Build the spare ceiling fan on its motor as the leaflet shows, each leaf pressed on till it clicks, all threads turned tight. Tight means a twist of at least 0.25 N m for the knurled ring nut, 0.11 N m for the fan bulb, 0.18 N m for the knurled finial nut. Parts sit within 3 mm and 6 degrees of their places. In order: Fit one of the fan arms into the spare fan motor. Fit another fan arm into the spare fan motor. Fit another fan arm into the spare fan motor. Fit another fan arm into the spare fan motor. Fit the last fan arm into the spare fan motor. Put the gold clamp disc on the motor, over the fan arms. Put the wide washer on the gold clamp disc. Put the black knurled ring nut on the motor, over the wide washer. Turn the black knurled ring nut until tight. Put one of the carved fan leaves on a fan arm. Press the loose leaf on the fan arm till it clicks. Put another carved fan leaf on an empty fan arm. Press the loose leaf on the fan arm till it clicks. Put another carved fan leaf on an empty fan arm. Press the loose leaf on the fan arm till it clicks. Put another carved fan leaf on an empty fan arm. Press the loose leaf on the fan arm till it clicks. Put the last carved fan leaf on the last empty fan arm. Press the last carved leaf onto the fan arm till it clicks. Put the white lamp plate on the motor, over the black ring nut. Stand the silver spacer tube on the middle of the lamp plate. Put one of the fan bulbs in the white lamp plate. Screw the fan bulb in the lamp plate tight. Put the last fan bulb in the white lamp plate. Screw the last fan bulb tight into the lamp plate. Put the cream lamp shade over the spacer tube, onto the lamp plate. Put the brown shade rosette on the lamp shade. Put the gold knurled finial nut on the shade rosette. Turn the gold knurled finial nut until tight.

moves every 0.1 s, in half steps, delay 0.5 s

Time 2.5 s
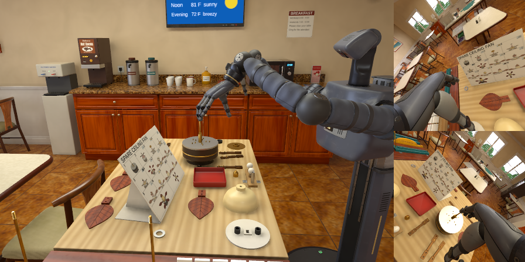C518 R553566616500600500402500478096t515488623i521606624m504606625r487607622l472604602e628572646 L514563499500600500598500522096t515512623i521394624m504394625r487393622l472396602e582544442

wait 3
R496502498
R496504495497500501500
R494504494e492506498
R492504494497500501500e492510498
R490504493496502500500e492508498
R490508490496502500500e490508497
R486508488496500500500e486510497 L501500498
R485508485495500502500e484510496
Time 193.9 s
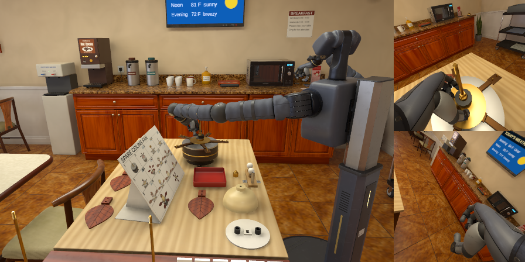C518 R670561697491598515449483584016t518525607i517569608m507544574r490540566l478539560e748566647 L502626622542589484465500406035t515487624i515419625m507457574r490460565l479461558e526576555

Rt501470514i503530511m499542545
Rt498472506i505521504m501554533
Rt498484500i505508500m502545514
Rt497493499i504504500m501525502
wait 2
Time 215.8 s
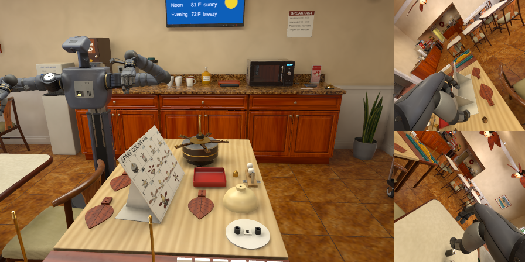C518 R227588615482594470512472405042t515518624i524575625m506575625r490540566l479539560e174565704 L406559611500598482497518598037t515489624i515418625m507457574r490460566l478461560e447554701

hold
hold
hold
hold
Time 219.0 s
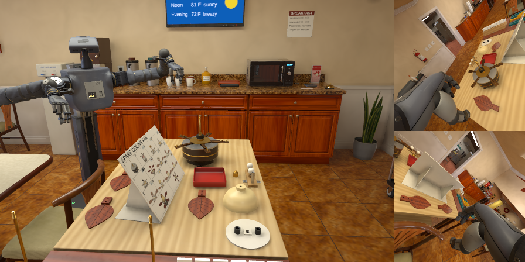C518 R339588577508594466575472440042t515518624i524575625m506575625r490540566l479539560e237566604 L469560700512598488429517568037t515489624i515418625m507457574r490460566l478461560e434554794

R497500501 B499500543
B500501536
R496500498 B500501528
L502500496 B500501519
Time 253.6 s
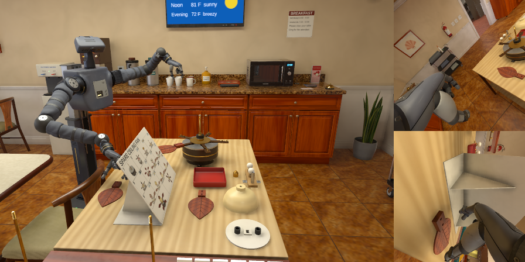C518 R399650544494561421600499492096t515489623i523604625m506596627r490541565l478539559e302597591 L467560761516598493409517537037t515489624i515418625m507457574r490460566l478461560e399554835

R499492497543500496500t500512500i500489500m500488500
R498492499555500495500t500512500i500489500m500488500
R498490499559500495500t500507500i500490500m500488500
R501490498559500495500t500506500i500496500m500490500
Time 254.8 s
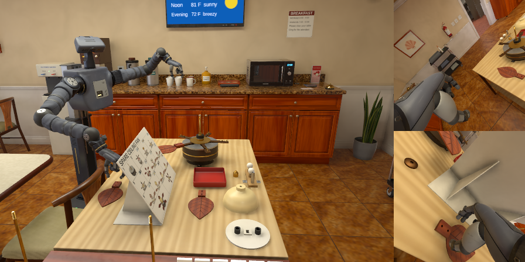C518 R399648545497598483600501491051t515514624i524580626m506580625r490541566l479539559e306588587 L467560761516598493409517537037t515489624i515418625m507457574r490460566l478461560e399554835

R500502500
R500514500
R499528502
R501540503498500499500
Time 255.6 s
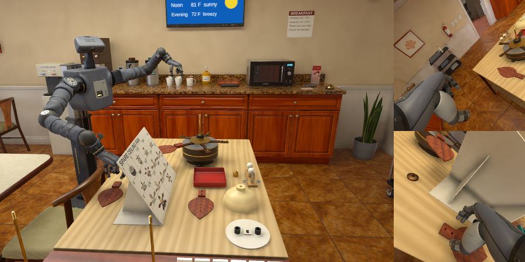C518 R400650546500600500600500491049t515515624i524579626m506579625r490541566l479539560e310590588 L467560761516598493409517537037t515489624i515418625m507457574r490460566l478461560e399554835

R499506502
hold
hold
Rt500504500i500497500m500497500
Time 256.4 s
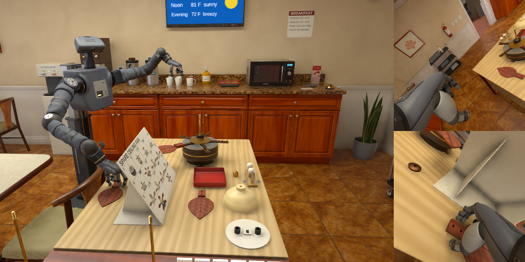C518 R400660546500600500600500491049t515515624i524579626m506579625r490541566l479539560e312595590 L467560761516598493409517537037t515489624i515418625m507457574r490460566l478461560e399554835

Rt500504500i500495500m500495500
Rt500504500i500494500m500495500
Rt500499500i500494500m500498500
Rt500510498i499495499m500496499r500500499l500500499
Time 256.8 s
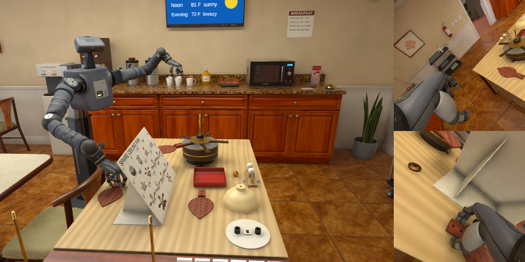C518 R400661546500600500600500491039t515519624i524574626m506574625r490541566l479539560e312595590 L467560761516598493409517537037t515489624i515418625m507457574r490460566l478461560e399554835

Rt502523494i499491497m500491496r500500497l501500497
Rt503533489i498487495m500487494
Ri498486495r500500497l501501497
Rt503531489i498484495m499485494r500500497l501500497
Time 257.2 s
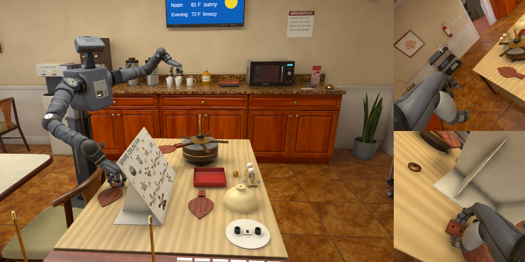C518 R400660546500600499600500491032t515522625i524568626m506569626r490541566l479539560e312595590 L467560761516598493409517537037t515489624i515418625m507457574r490460566l478461560e399554835

Rr500500497l500500498
Rr500500497l500500498
R500496500
R501476507500504500500r500501497l500501498e487482491
R502452517500508500500e472468485
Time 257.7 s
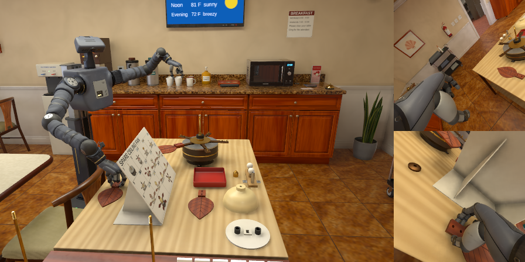C518 R400661546500600500600500491028t515524624i523567625m507568625r490541563l479539557e312595590 L467560761516598493409517537037t515489624i515418625m507457574r490460566l478461560e399554835

R503436545500518500500
R505432575500528500500r500501498l500501498
R505434593500534500500
R505438598500536500500
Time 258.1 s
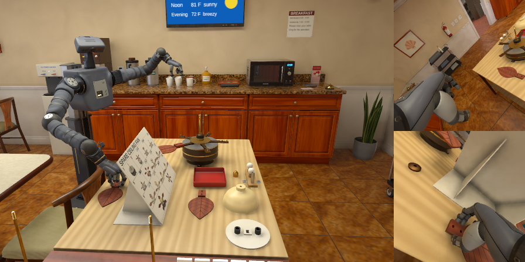C518 R400660546500600500600500491028t515524624i524567625m506568625r490540560l479540554e312595590 L467560761516598493409517537037t515489624i515418625m507457574r490460566l478461560e399554835

R507440597500538500500
R509442598500538500500
R509442598500536500500
R509440598500536500500
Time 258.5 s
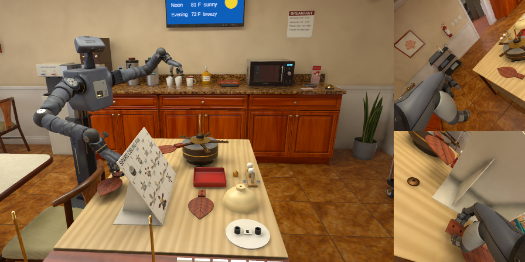C518 R400648556500600499598500479028t515525624i524567625m506568625r490542557l478541552e303586587 L467560761516598493409517537037t515489624i515418625m507457574r490460566l478461560e399554834

R509440598502538501500
R508442595502536501500
R507452581501528503500
R505466559501522503500
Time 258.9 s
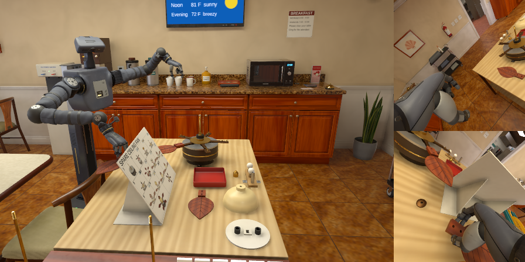C518 R401635577500600498588499453028t515525624i524567625m506568625r490542556l478541551e299582586 L467560761516598493409517537037t515489624i515418625m507457574r490460566l478461560e399554834

R503482533501512503500
hold
hold
hold
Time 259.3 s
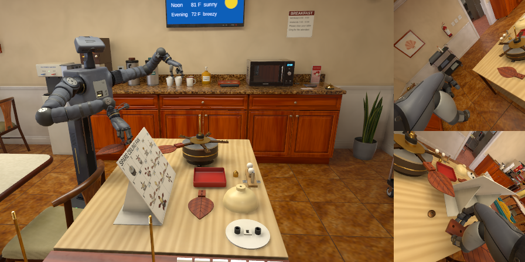C518 R403622597500600498572499431028t515525624i524567625m506568625r490542556l478541551e310587587 L467560761516598493409517537037t515489624i515418625m507457574r490460566l478461560e399554834

hold
B500500503
B500500507
B500500513
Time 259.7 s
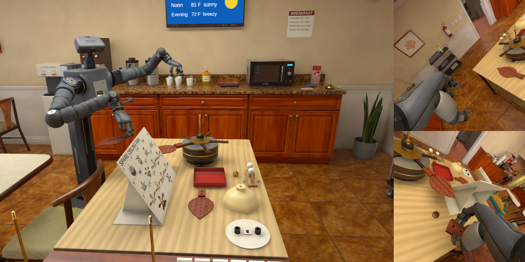C518 R404618606499600498565499424028t515525624i524567625m506568625r490542556l478541551e318589588 L467560761516598493409517537037t515489624i515418625m507457574r490460566l478461560e399554834

B500500519
B500500525
L499500502 B500500531
R501500503 L499500502 B500500536
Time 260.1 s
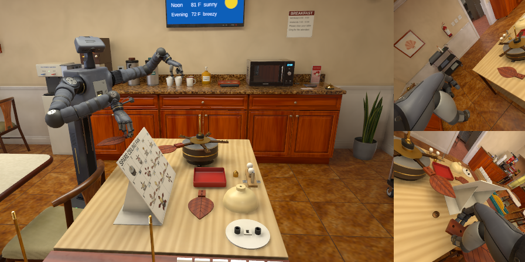C518 R404618606499600498565500424028t515525624i524567625m506568625r490542556l478541551e318589588 L467560761516598493409517536037t515489624i515418625m507457574r490460566l478461560e399554835

B500500541
L499500502 B500500545
B500500550
L499500502 B500500555
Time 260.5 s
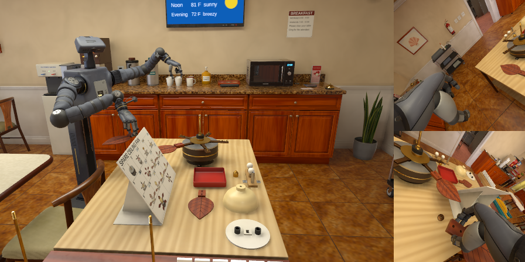C518 R410618611499600499569500428028t515525624i524567625m506568625r490542556l478541551e326589589 L464560769516598494407517532037t515489624i515418625m507457574r490460566l478461560e393554839

B500500559
B500500563
R502498501 B500500567
B500500570
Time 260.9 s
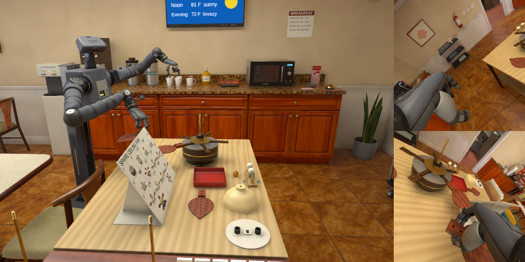C518 R423618624499600498577500437028t515525624i524567625m506568625r490542556l478541551e342589592 L458560788517598496404517520037t515489624i515418625m507457574r490460566l478461560e379554848

L499500502 B500500573
B500500576
L497498501 B500500579
B500500581
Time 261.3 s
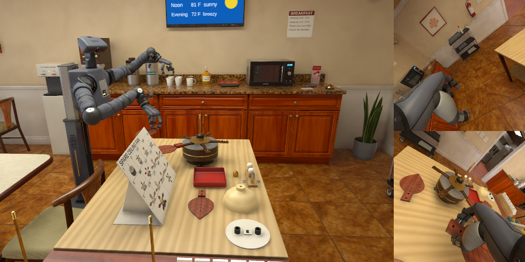C518 R439618645499600498587500451028t515525624i524567625m506568625r490542556l478541551e365589599 L444560812517598499402517503037t515489624i515418625m507457574r490460566l478461560e356554858

R497500501 B500500583
B500500585
B500500586
R500498500 B500500586
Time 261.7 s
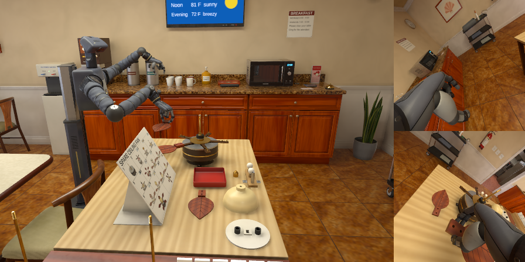C518 R454618675500600498596500471028t515525624i524567625m506568625r490542556l478541551e391589614 L422560840517598503403517481037t515489624i515418625m507457574r490460566l478461560e325554865

B500500586
B500500586
B500500586
B500500585
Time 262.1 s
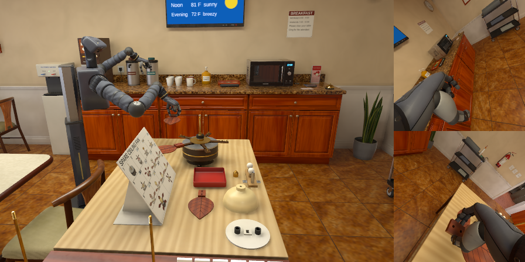C518 R461618712500600498600500496028t515525624i524567625m506568625r490542556l478541551e416590637 L389560863516598507411517458037t515489624i515418625m507457574r490460566l478461560e290554864

B500500584
B500500583
B500500581
B500500578
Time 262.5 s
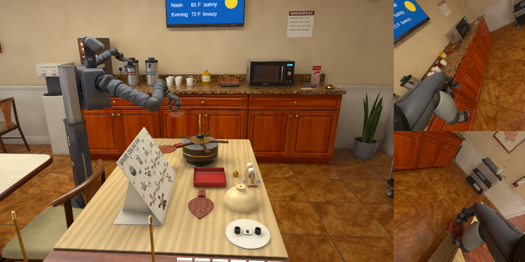C518 R459618751501600498598500522028t515525624i524567625m506568625r490542556l478541551e434589667 L351560879513598511425517436037t515489624i515418625m507457574r490460566l478461560e254554853

B500500575
Rt504531489m500486495r499501499l500501500 B500500572
B500500568
B500500565
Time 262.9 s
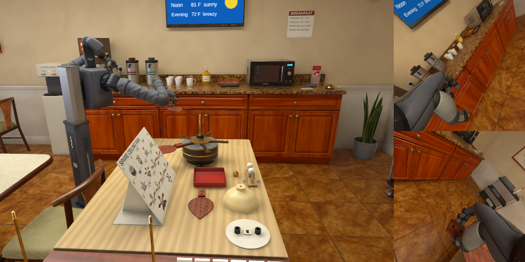C518 R448618787501600498589500546028t515525624i524567625m506568625r490542556l478541551e445589700 L310560884510598514443517419037t515489624i515418625m507457574r490460566l478461560e224554835

R501500498 B500500561
B500500557
L502500501 B500500552
B500500548
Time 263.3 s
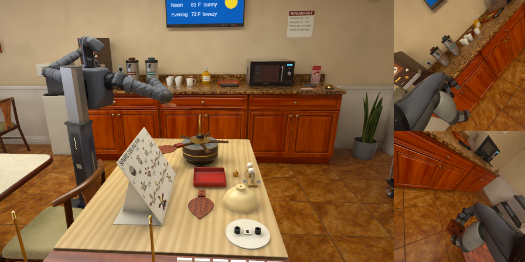C518 R430618817501600499576500565028t515525624i524567625m506568625r490542556l478542551e447589731 L274560879507598516463517409037t515489624i515418625m507457574r490460566l478461560e201554812

B500500543
R501500498 B500500538
B500500532
L503500499 B500500527
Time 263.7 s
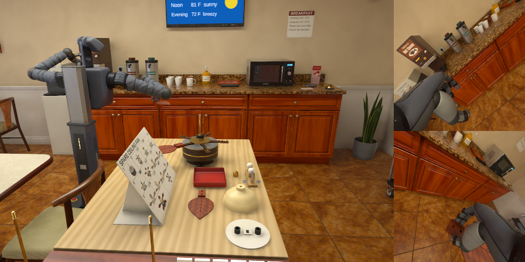C518 R410618837502600499563500578028t515525624i524567625m507568625r490543556l478542551e443589756 L246560870504598517481517403037t515489624i515418625m507457574r490460566l478461560e186554790

R503500499 B500500522
B500500516
R503500499 L502498501 B500500510
hold
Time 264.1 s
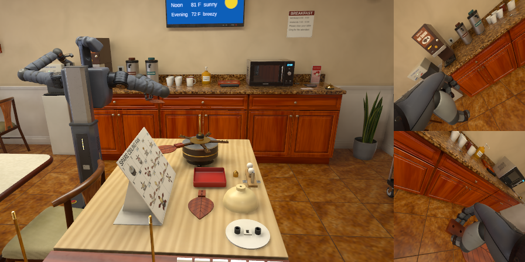C518 R394618849502600499552500586028t515525624i524567625m507568625r490543556l478542551e438589773 L227560860501598517494517402037t515489624i515418625m507457574r490460566l478461560e179554773

B508500501
B522500500
B535500500
B541500500
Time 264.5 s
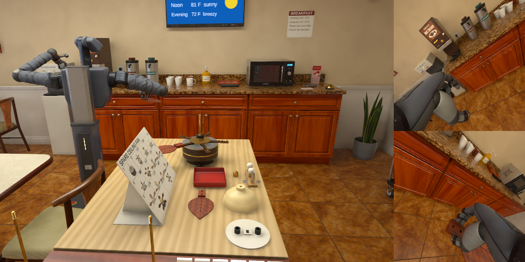C518 R386618854502600499546500589028t516525624i524567625m507568625r490543556l478542551e434589782 L218560854500598517501517402037t515489624i515418625m507457574r490460566l478461560e176554763

B537500499
L501500498 B524500499
hold
B502500495
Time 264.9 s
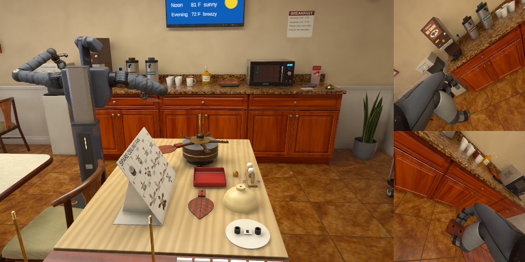C518 R385617858502600500545499589028t516525624i524567625m507568625r490543556l478542551e434589787 L217559855500598518502518402037t515489624i515418625m507457574r490460566l478461560e175554767

R499492488 B503500489
B507500482
B511500475
R503504506 B514499469
